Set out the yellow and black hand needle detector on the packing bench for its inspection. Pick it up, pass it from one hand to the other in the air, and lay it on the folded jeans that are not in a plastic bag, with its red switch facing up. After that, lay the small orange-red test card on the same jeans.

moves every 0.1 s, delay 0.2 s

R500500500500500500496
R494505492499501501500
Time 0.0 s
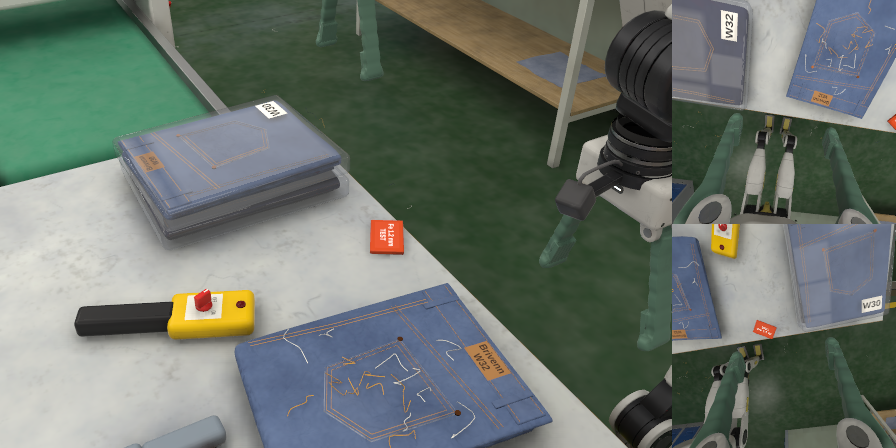C537 R503610499500600500453500589124e563520541 L566627386500600500453500588124e623523344

R485514480499502503492
R476521471498504505500
R472524466496506508496
R470524464495507511500
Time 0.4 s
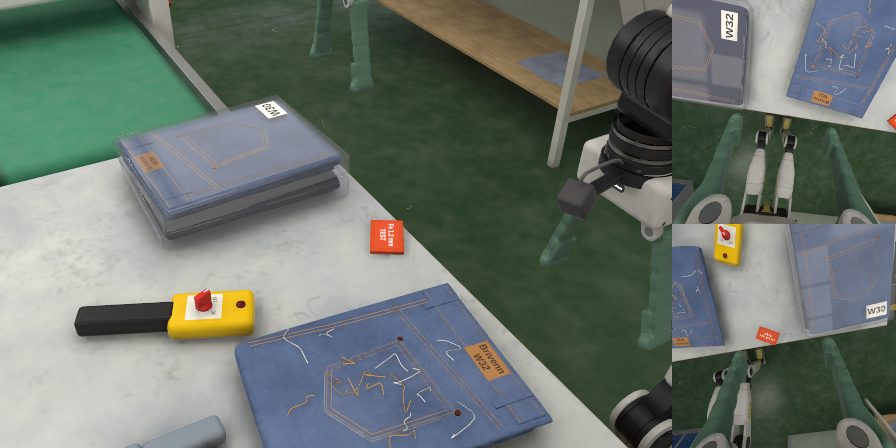C537 R497615491496600499456500590116e558523537 L566627386500600500453500588124e623523344

R471524464495507512496
R471524463494507512500e481521492
R470524463494507512497e480525492
R469525464494507512500e479528489
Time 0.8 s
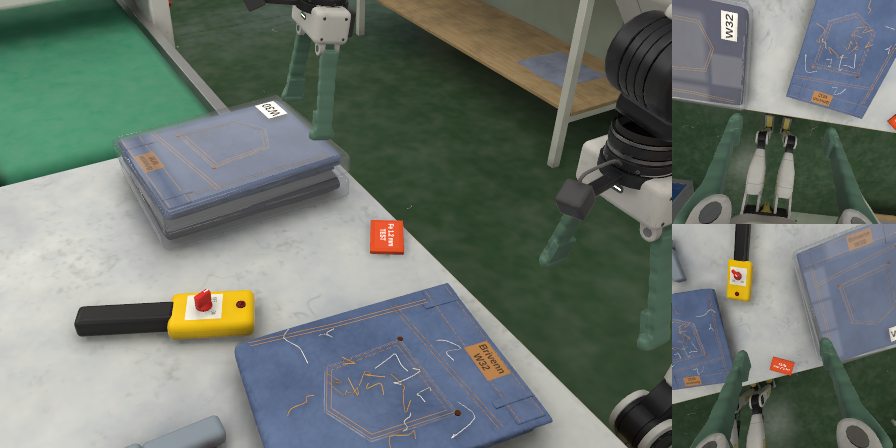C537 R484626476480598493466499594108e550530531 L566627386500600500453500588124e623523344

R470525464494507511496e479529487
R470524463494507511500e480529484
R470523463495507512500e480534482
R471524464495507512500e480540482
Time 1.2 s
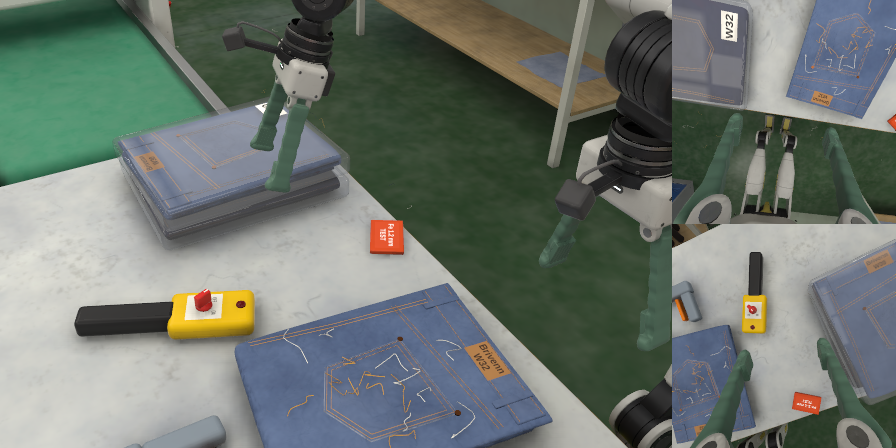C537 R471637460464593489477502597101e541542524 L566627386500600500453500588124e623522344

R470524464494507512500e482541481
R470526465494507512500e484544480
R472528467495507512500e486547478
R477532472496506510500e490539477
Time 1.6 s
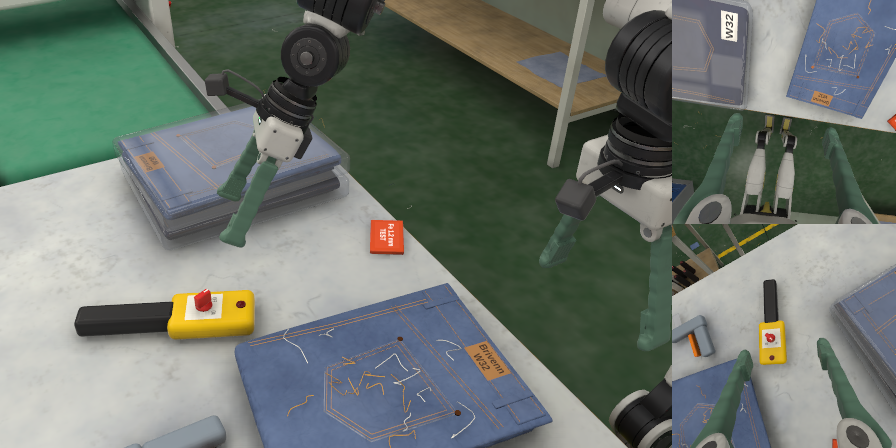C537 R458648444449585488487506599101e533559515 L566627386500600500453500588124e623523344

R482535479497504507500
R489530487498502504500
R496519495
R500508499
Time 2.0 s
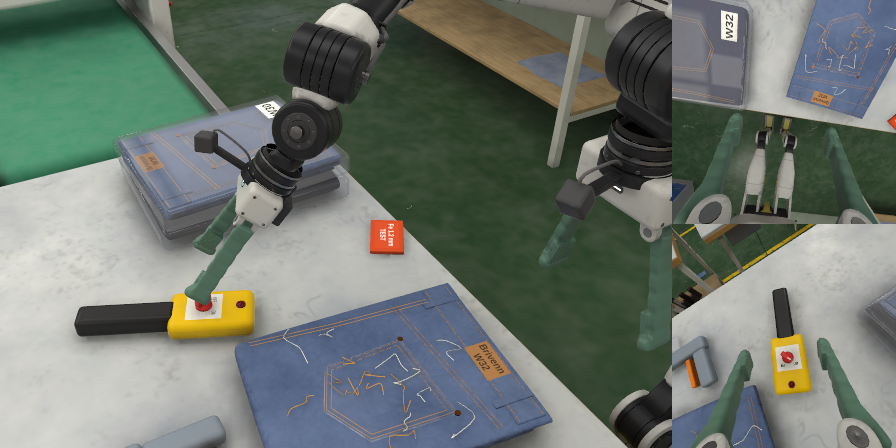C537 R450662435440579488493509599101e529573505 L566627386500600500453500588124e623523344

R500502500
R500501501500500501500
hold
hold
